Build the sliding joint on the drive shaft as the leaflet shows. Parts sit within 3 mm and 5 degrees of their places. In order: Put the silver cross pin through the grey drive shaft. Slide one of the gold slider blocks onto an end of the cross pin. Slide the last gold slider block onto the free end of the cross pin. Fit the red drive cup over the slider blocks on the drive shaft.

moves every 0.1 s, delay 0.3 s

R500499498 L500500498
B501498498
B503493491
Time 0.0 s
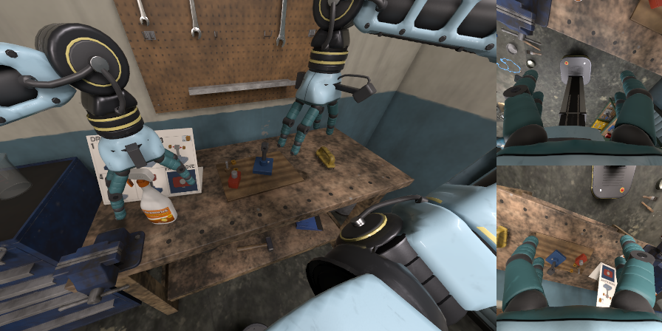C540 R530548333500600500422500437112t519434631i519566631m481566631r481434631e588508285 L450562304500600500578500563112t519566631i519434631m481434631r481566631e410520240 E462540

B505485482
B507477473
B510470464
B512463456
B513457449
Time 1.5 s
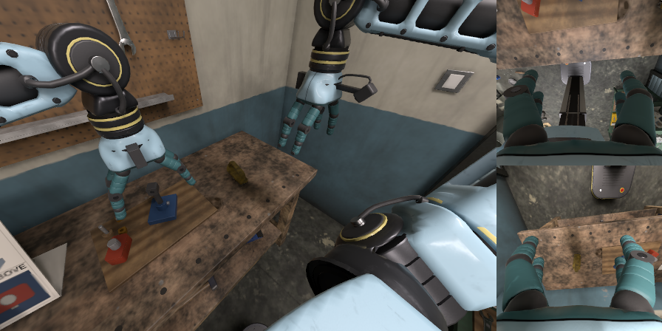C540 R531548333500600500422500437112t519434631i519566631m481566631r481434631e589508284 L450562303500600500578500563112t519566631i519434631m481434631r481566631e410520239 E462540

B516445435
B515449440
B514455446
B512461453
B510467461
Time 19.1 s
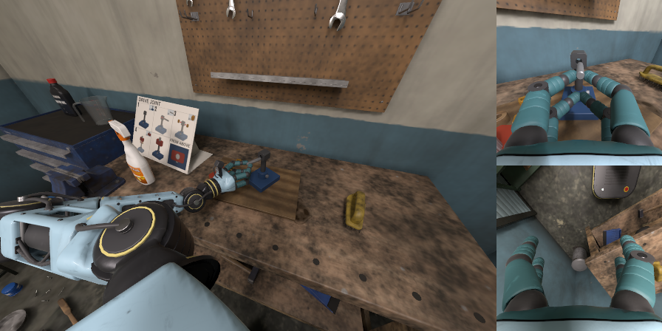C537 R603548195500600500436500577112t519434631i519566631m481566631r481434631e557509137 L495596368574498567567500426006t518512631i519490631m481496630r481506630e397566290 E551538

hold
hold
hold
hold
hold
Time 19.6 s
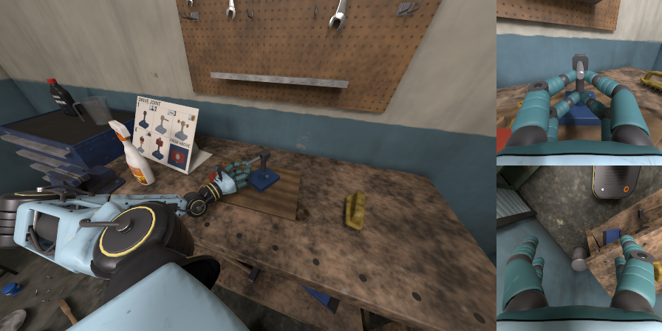C537 R603549195500600500436500577112t519434631i519566631m481566631r481434631e557509137 L495596368573490567568500426006t518512631i519490631m481496630r481506630e398566294 E551538

hold
Le501496504
hold
L501499500t501489495i499519490e502493508
L502499502i499519490e503494510
L505499504i499519491e503493513
L506499505t500489496i499519491e505496514
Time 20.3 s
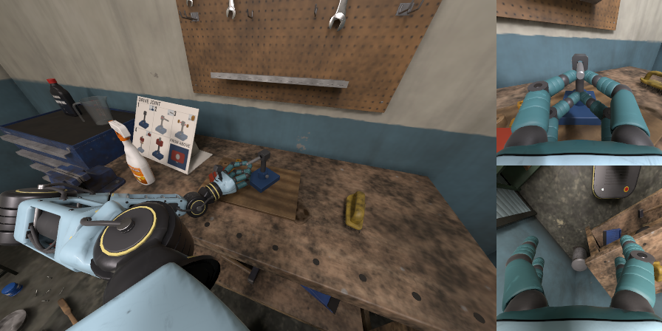C537 R603549195500600500436500577112t519434631i519566631m481566631r481434631e557509137 L495596368573490567568500426006t518512631i519490631m481496630r481506630e398565296 E551538

L506499505i499519490e505495514
L505500504e504495512
Le503497508
hold
hold
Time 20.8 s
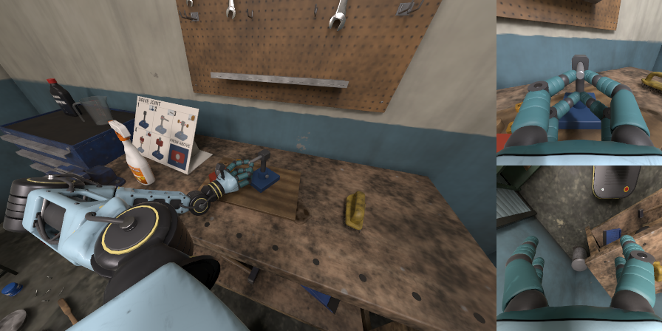C537 R603549195500600500436500577112t519434631i519566631m481566631r481434631e556509137 L497597370573490567568500426006t519512631i519490631m481496630r481506630e400562301 E551538

L500499499
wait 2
L502499501e502496506
L503499503e504496509
L507499506e506495514
L510499508e508497517
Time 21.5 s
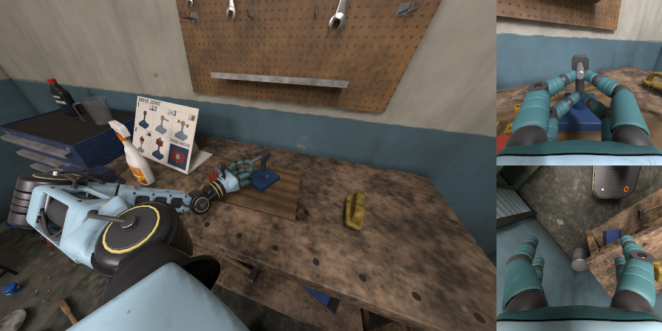C537 R603549195500600500436500577112t519434631i519566631m481566631r481434631e557509137 L497596370573490567568500426006t519512631i519490631m481496630r481506630e400562302 E551538

L513499511e512495523
L514500512e513495524
L514499512e514493524
L513499511t500491497i499514494m500512494r500488495
L511499508t500497499i500505498m500504498r500496498
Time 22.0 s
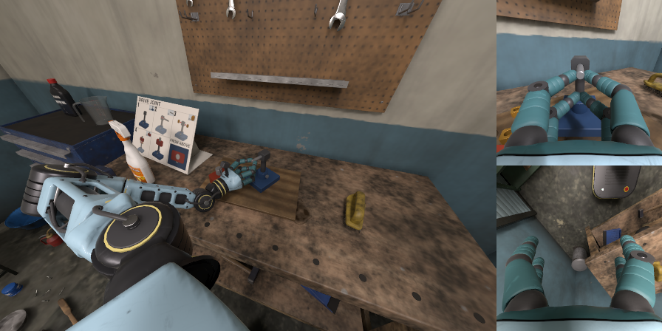C537 R603549195500600500436500577112t519434631i519566631m481566631r481434631e557509137 L501596374573490567568500426006t519512631i519490631m481496630r481506630e404560309 E551538

L507499506t500501500i500499500m500499500r500501500e508497512
L504499503t500503500i500497500m500497500r500503500e506495509
Lt500505500i500495500m500495500r500505500
Lt500512500i500488500m500485500r500512500
Lt500513500i500486500r500512501
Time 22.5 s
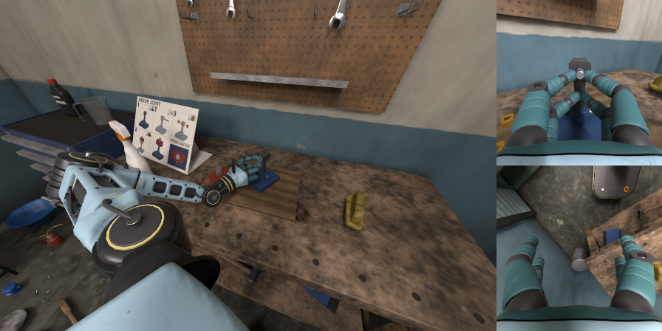C537 R603549195500600500436500577112t519434631i519566631m481566631r481434631e556509137 L505596378573490567568500426009t519514631i519489631m481494631r481508631e407558316 E551538

Lt500508500i500486499
Lt500499500i500495500m500494500r500505500
Lt500496500i500501500
hold
Lt500498500i500503500
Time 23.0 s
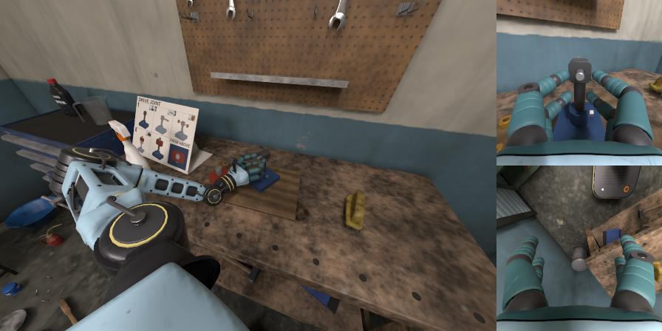C537 R603549195500600500436500577112t519434631i519566631m481566631r481434631e556509137 L506596378573490567568500426035t519526631i519475631m481480631r481520631e408557316 E551538

hold
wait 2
L495499495t500504500i500497500m500496500r500504500
L490498491
L486491488499502504500t500503500m500497500
L486482488498504509500
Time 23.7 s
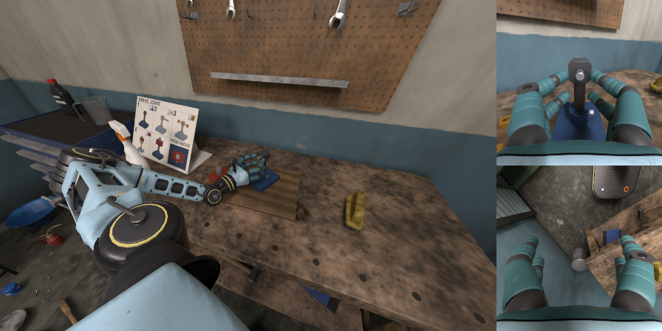C537 R603549195500600500436500577112t519434631i519566631m481566631r481434631e556509137 L505596378573490567568500426028t519522631i519478631m481478631r481522631e408557316 E551538

L490468493495508517500
L493459500494511524500
L494457510492514531500
L491462521491515536500
L486473536490515538500
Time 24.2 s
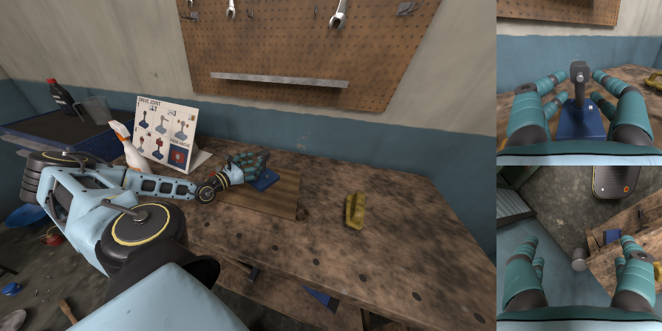C537 R603549195500600500436500577112t519434631i519566631m481566631r481434631e557509137 L501590374577501564564505423034t519525631i519475631m481475631r481525631e401552304 E551538

L482482548490516539500e518516538
L480489558489517538500
L480495563489517538500
L481504562489516538500
L484514557490516538500
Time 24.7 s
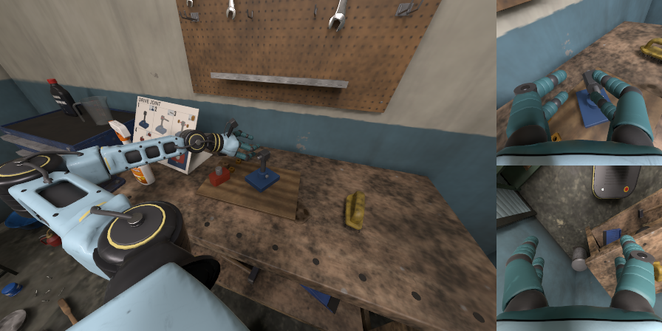C537 R603549195500600500436500577112t519434631i519566631m481566631r481434631e557509137 L497579387577547544540520410035t519525631i519475631m481474631r481526631e404554310 E551538

L488529546490515539500
L493542535490515539500
L497552521490515540500
L500555511491515539500
L501552503492513534500
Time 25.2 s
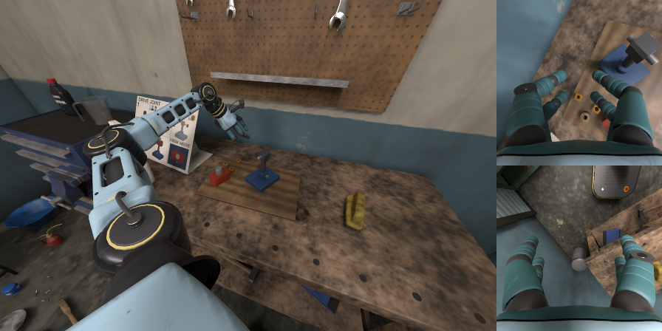C537 R603548195500600500436500577112t519434631i519566631m481566631r481434631e556509136 L489584409550585519507518402035t519525631i519475631m481474631r481526631e429554335 E551538

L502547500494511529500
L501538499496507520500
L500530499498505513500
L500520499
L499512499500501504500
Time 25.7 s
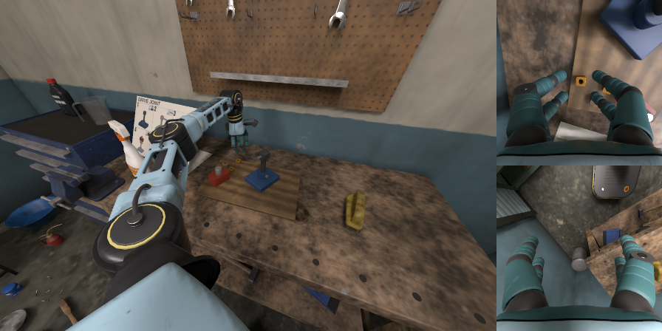C537 R603548195500600500436500577112t519434631i519566631m481566631r481434631e556509136 L488604413509600501483503402035t519525631i519475631m481474631r481526631e452556343 E551538

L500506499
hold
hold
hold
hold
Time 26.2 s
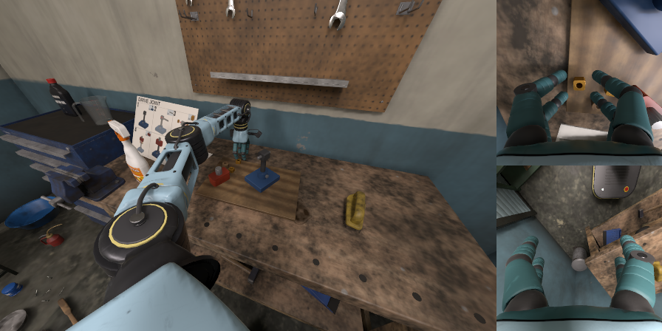C537 R603548195500600500436500577112t519434631i519566631m481566631r481434631e556509136 L488611413501600499480500402035t519525631i519475631m481474631r481526631e456558344 E551538

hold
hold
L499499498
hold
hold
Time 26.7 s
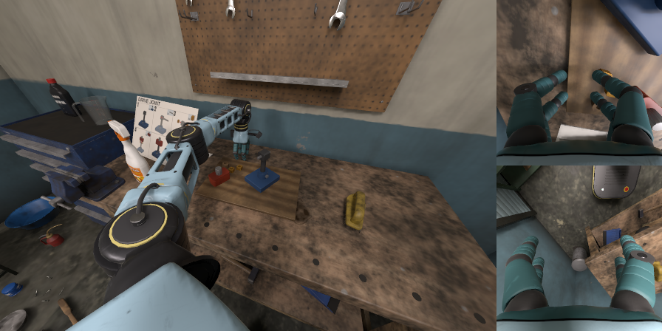C537 R603548195500600500436500577112t519434631i519566631m481566631r481434631e556509136 L488611413500600500480500402035t519525631i519475631m481474631r481526631e456558344 E551538

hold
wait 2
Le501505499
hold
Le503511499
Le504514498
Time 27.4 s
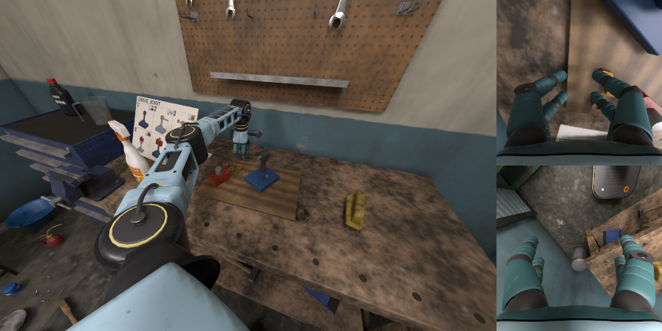C537 R603548195500600500436500577112t519434631i519566631m481566631r481434631e556509136 L488611413500600500480500402035t519525631i519475631m481474631r481526631e455558344 E551538

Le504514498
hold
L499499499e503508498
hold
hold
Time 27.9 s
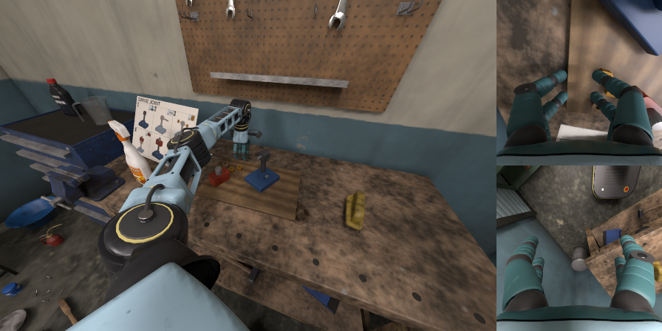C537 R603549195500600500436500577112t519434631i519566631m481566631r481434631e556509136 L488611413500600500480500402035t519525631i519475631m481474631r481526631e456562343 E551538

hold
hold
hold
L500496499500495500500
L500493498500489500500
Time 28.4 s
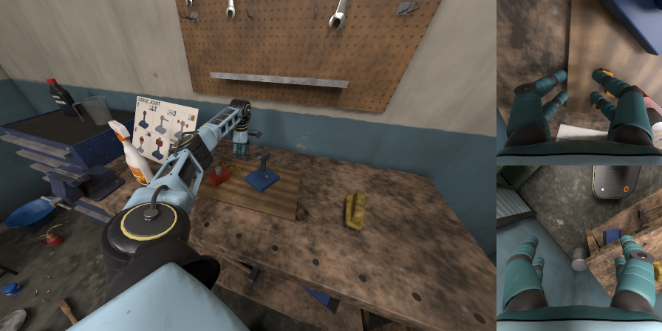C537 R603549195500600500436500577112t519434631i519566631m481566631r481434631e556509136 L488611413500600500480500402035t519525631i519475631m481474631r481526631e457564343 E551538

L499489497500477500500
L499488495501466500500
L499490492501454500500
L499494489500446500500
L499497486500441500500
L498499484500441500500
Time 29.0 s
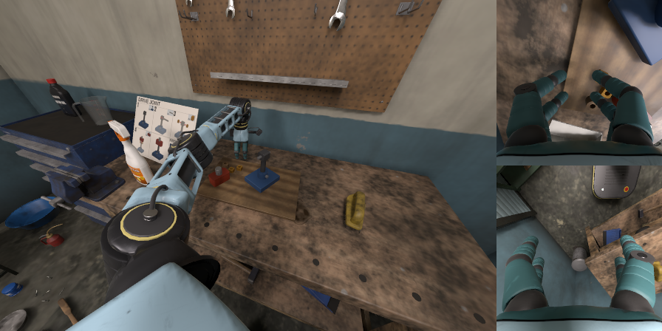C537 R603549195500600500436500577112t519434631i519566631m481566631r481434631e556509136 L487609412500600500506500400035t519525631i519475631m481474631r481526631e455563343 E551538

L499500484500446500500
L499502486500454500500
L499505490499467500500
L500508493499479499500
L499509496
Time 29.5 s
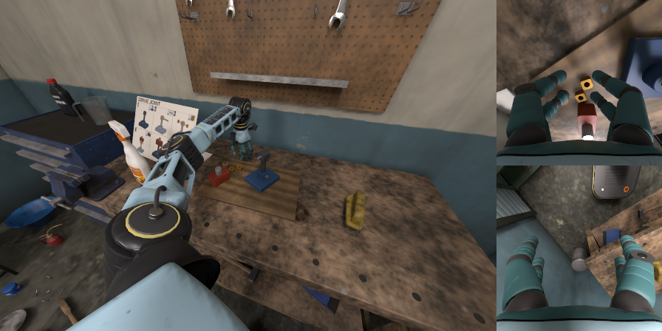C537 R603549195500600500436500577112t519434631i519566631m481566631r481434631e556509136 L487608407500600501574501433035t519525631i519475631m481474631r481526631e448565342 E551538

L499508498
hold
hold
hold
hold
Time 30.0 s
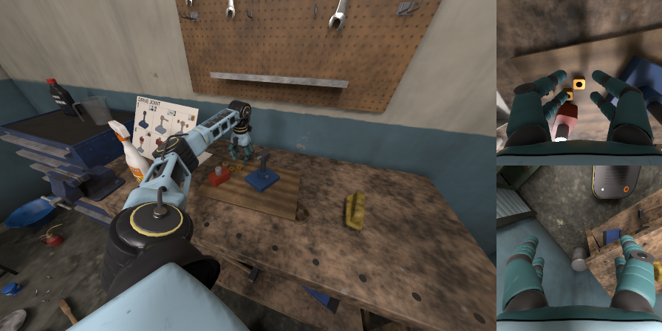C537 R603549195500600500436500577112t519434631i519566631m481566631r481434631e556509136 L487611405500600500588500453035t519525631i519475631m481474631r481526631e446566341 E551538

hold
L500502498
L500505499
L500511499
L500516499501499501500
L500520499
L500521499t500494500i500506500m500506500r500494500
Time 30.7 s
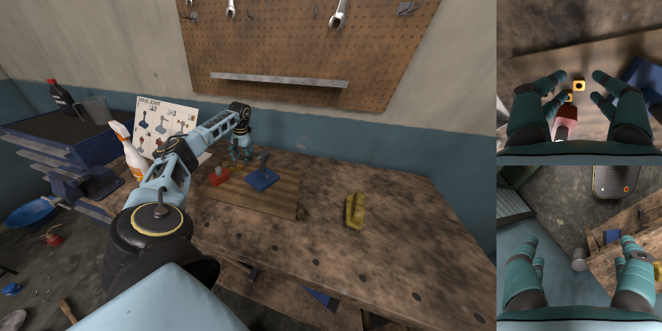C537 R603549195500600500436500577112t519434631i519566631m481566631r481434631e556509136 L487612405500600500588500453035t519525631i519475631m481474631r481526631e446566341 E551538

L499518499500500500500t500498500i500502500m500502500r500498500
L499513499t500496499i500507498m500507498r500493498
Lt500495500i500505500m500505500r500495500
Lt500496500
L500500499t500496501i500503501m500503501r500497501
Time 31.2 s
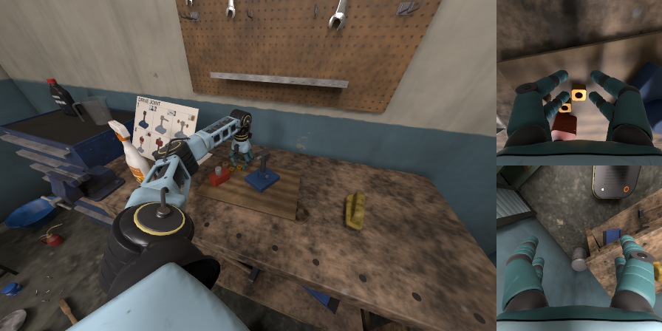C537 R603549195500600500436500577112t519434631i519566631m481566631r481434631e556509136 L487620405499600500588501453028t519522631i519478631m481477631r481523631e446568341 E551538

Lt500495500i500504500m500498500r500496500
Lt500499500i500501500m500502500r500499500
Lt500496498i500505498m500507498r500494498
Lt500494497i500509496m500513496r500490496
Lt500492497i500511496m500515495r500487495
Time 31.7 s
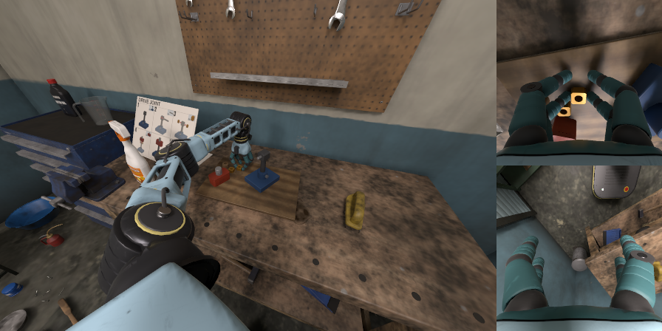C537 R603549195500600500436500577112t519434631i519566631m481566631r481434631e556509137 L488621406500600500588500453019t519518632i519484631m481479631r481518631e446569341 E551538

Lt500495498i500508497
hold
Li500501500m500512496r500488496
L499495499
L499488499t500501500i500499500r500489496
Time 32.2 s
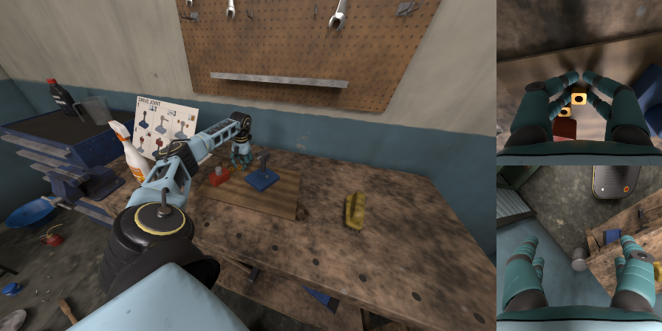C537 R603549195500600500436500577112t519434631i519566631m481566631r481434631e556509136 L488621406500600500588500453001t519511628i519494627m481482631r481517631e447569341 E551538

L499477499502500498500i500499500
L499467499505501496500m500511496
L498460498510502492500
L498455498516504488500
L498450497522505483500
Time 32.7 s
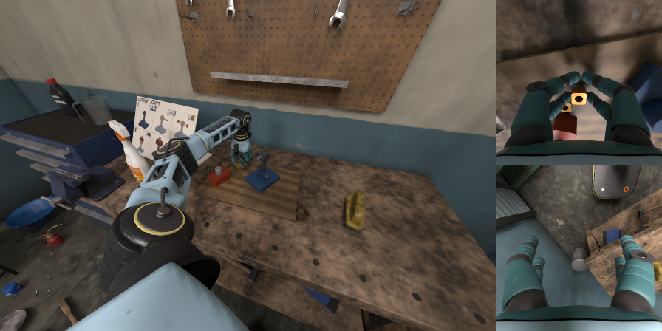C537 R603549195500600500436500577112t519434631i519566631m481566631r481434631e556509136 L487616405501600502588500453002t519512628i519493627m481482631r481517631e445567340 E551538

L498444496527506478500
L498441495530507476500
L499440494531508474500
L499445493531508474500
L498451494531508473500
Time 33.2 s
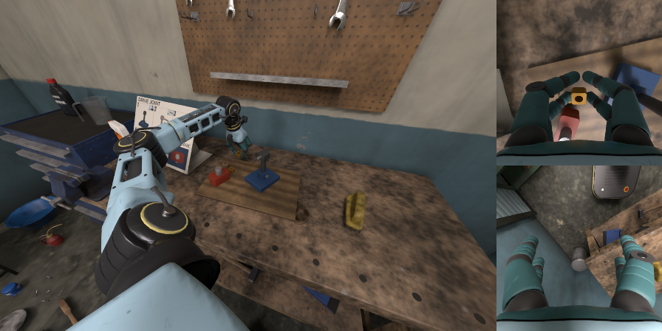C537 R603549195500600500436500577112t519434631i519566631m481566631r481434631e556509136 L487596406523592531585497447002t519512628i519493627m481482631r481517631e424553331 E551538

L497464496531507473500
L497476496532507473500
L504488494532507473500r500490496
L513496489532508473500
L526500481530508475500
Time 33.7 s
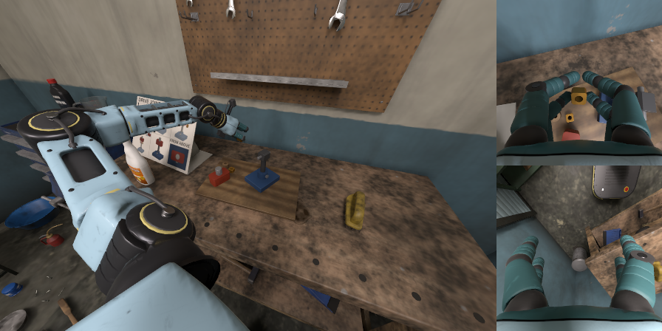C537 R603549195500600500436500577112t519434631i519566631m481566631r481434631e556509137 L488578406555557561576494436002t519512628i519493627m481482631r481517631e409537314 E551538

L537502475527506478500
L546502470522503483500
L552502468516501487500
L551502469
L545502473t500500501
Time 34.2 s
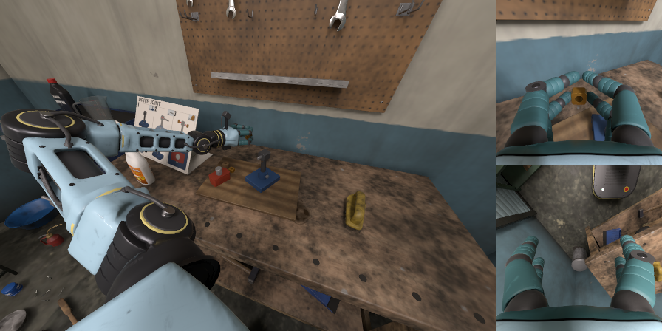C537 R603549195500600500436500577112t519434631i519566631m481566631r481434631e557509137 L499576399573510568568498427002t519512628i519493627m481482631r481517630e409537314 E551538

L534506480
L525509487501501500500
L516514495
L511518501
L507520504
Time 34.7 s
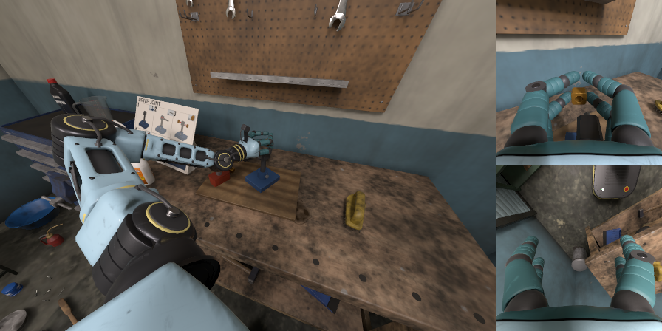C537 R603549195500600500436500577112t519434631i519566631m481566631r481434631e556509137 L516578389573500568568500427003t519512629i519493627m481482631r481518630e414543322 E551538

L506520504
L504515503
L503510501
hold
L500502499
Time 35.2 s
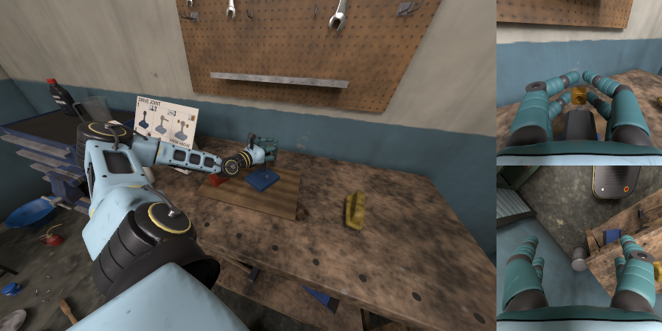C537 R603549195500600500436500577112t519434631i519566631m481566631r481434631e556509136 L520585391574500567567500426003t519512629i519493627m481482631r481518630e418548327 E551538

hold
hold
hold
hold
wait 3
L499499499500500499500
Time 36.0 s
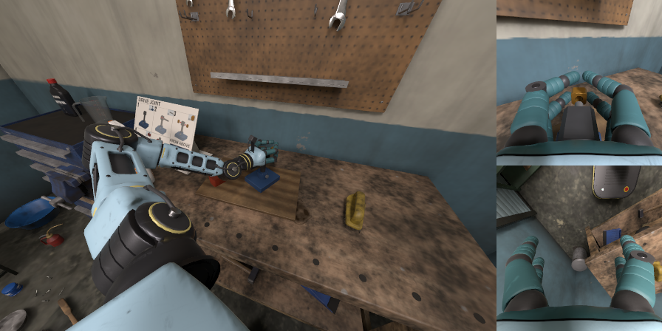C537 R603549195500600500436500577112t519434631i519566631m481566631r481434631e556509136 L520587391574500568568500426003t519512629i519493627m481482631r481518630e418549327 E551538

L499498499501500499500
L497498497501500498500
L496498495
L494498493501499498500
L494498493
L495499495
L496499497
L497499498
